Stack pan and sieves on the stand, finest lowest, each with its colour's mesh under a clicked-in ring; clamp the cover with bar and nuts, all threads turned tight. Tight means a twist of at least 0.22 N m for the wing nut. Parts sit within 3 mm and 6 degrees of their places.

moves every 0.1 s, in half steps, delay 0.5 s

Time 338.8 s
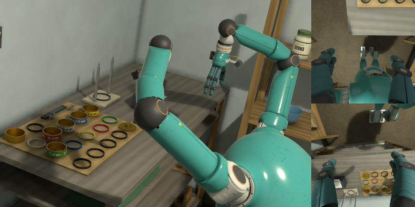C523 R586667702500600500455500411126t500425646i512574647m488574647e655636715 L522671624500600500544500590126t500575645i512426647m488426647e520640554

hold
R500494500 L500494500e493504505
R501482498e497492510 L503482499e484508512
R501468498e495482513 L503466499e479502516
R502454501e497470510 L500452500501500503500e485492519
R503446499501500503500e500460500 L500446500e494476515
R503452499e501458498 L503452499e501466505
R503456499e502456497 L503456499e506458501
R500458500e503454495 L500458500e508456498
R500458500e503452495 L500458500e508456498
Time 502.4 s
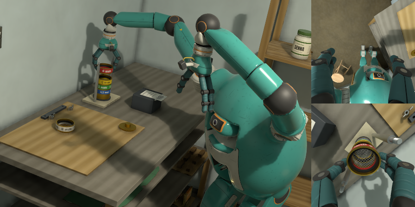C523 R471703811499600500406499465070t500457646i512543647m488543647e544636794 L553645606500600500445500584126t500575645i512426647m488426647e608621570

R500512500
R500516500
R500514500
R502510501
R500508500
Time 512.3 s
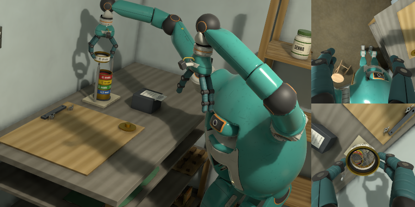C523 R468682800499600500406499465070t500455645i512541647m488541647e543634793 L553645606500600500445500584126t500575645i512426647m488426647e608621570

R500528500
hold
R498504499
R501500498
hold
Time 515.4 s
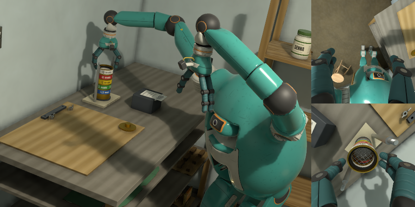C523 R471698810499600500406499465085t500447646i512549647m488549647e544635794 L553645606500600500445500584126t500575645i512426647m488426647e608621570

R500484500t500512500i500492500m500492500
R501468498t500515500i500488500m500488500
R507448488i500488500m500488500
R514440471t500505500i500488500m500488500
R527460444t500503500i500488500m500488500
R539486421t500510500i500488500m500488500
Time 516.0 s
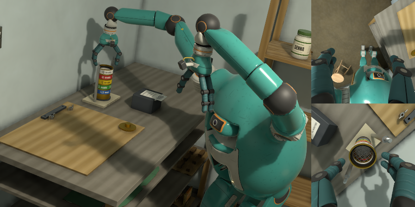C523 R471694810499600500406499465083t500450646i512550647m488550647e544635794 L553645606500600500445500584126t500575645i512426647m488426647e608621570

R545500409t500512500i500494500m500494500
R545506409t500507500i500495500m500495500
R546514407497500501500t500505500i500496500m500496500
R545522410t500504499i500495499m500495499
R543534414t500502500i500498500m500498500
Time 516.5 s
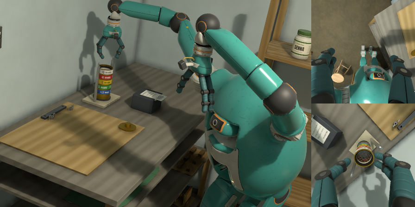C523 R477684799499600501406499465050t500464646i512531647m488531647e552630795 L553645606500600500445500584126t500575645i512426647m488426647e608621570

R540546419
R537556424
R535564428e496504502
R535566430497498501500e489508503
R534566429
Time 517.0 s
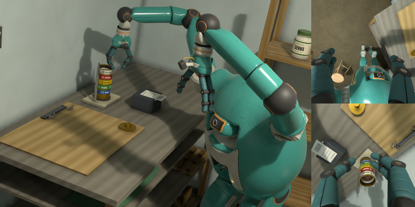C523 R489689775499600501406499465034t500474645i512525646m488525646e562625795 L553645606500600500445500584126t500575645i512426647m488426647e608621570

R535566430
R535568430
R531566437
R525566448
R515562465499500502500
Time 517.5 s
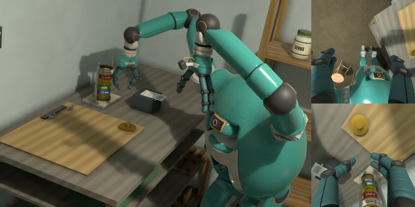C523 R500706755498600500407499464035t500474646i512525647m488525647e560626795 L553645606500600500445500584126t500575645i512426647m488426647e608621570

R509556480
R505542491
R501526498
R499512502
hold
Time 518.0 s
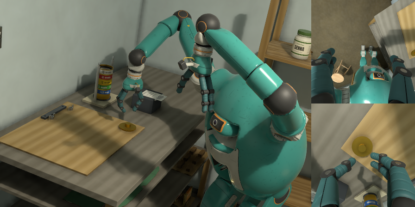C523 R507724740499600500407499465035t500474646i512525647m488525647e548629792 L553645606500600500445500584126t500575645i512426647m488426647e608621570

R500500500
hold
R502500501
R503506502
R506514501
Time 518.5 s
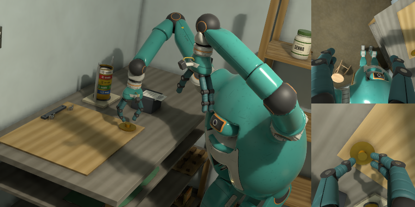C523 R508730739498600499406498465035t500474646i512525647m488525647e544632792 L553645606500600500445500584126t500575645i512426647m488426647e608621570

R504524500
R504528500
R502524501
R502514501
R500506500
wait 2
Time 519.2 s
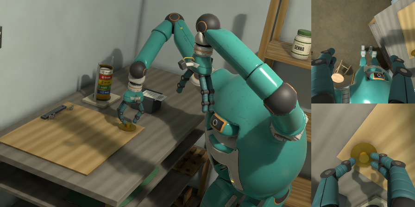C523 R509735739498600499407498465035t500474646i512525647m488525647e542633791 L553645606500600500445500584126t500575645i512426647m488426647e608621570

hold
Rt500509500i500491500m500491500
Rt500513500i500488500m500488500
Rt500509500i500491500m500491500
Rt500503499i500498499m500498499
Rt500507496i500495497m500496497
Rt500512493i500491495m500491495
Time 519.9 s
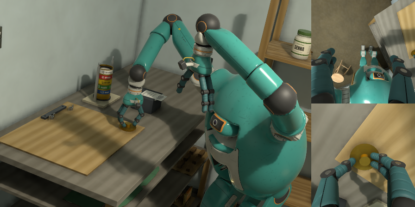C523 R509737739498600499406498465034t500474646i512525647m488525647e541634791 L553645606500600500445500584126t500575645i512426647m488426647e608621570

Rt500512494
Rt500513495i500489497m500489497
hold
hold
hold
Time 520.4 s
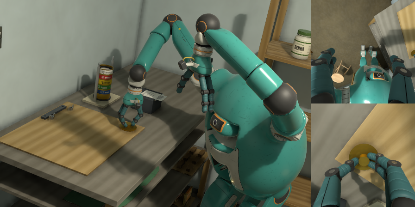C523 R509737739498600499406498465018t500483645i512518646m488518646e541634791 L553645606500600500445500584126t500575645i512426647m488426647e608621570

R500484500
R500464500
R497436501e539480508
R495414509e553476512
R486408529
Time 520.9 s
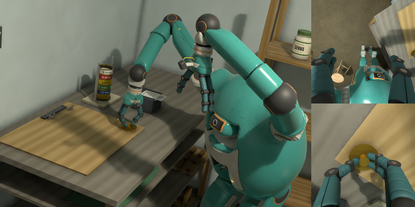C523 R509737739498600499406498465016t500483645i512516646m488517646e541634791 L553645606500600500445500584126t500575645i512426647m488426647e608621570

R477414549
R469422563
R464426571
R463432573
R462434575501500498500
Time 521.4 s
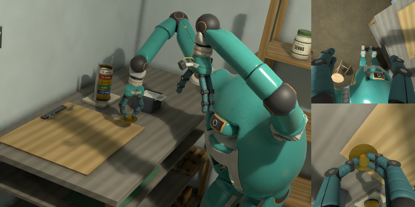C523 R508721741498600500407498464016t500483645i512516646m488517646e552627793 L553645606500600500445500584126t500575645i512426647m488426647e608621570

R462434575
R462434575e503506506
R462438578e494510506
R460446581
R456460585
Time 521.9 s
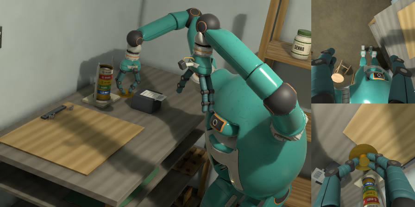C523 R499701759498600499407498464016t500483645i512516646m488517646e563624795 L553645606500600500445500584126t500575645i512426647m488426647e608621570

R453472590
R453486595
R453494595
R455500591503500499500
R458508585
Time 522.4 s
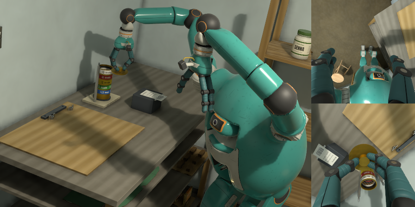C523 R488684780498600499407498464016t500483645i512516646m488517646e561626795 L553645606500600500445500584126t500575645i512426647m488426647e608621570

R470526561
R482540536
R491538516
R497526505
R500514500
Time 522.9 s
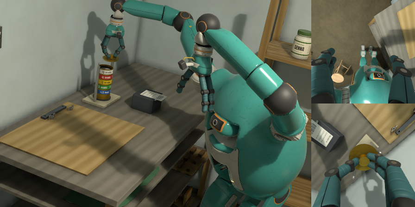C523 R475682805499600499407498464016t500483645i512516646m488517646e548632794 L553645606500600500445500584126t500575645i512426647m488426647e608621570

hold
hold
hold
R499506497
R501514494
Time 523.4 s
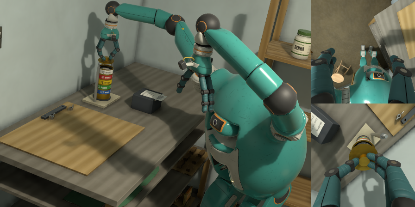C523 R471690812499600499407498464016t500483645i512516646m488517646e544635794 L553645606500600500445500584126t500575645i512426647m488426647e608621570

R501518494
R501516498
R501514498
R500508500
R498506499
R499508497
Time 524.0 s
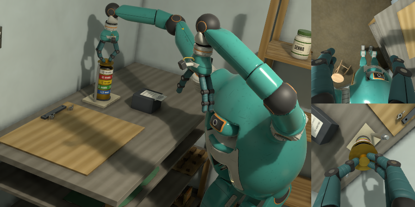C523 R471693811498600500407498464016t500483645i512516646m488517646e545634794 L553645606500600500445500584126t500575645i512426647m488426647e608621570

hold
hold
hold
R500502500t500506498i500495498m500494498
R500504500t500499500i500499500m500499500
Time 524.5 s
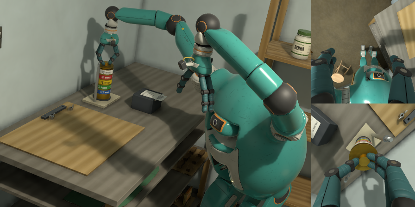C523 R471696811498600500407498464016t500483645i512516646m488517646e545635794 L553645606500600500445500584126t500575645i512426647m488426647e608621570

Rt500499500i500502500m500502500
R500498500t500498500i500503500m500503500
R500488500t500497500i500504500m500504500
R500478500t500492500i500509500m500508500
R500470500t500492500
R500468500
